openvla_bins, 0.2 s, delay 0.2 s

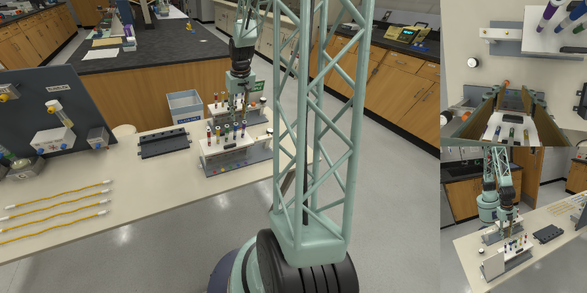R 102 -174 921, 5 63 77, -96 25 -14, 46. Base. Camera 682, 0 -70 -71

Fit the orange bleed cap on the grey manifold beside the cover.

136 140 152 123 118 122 67 128 128 128
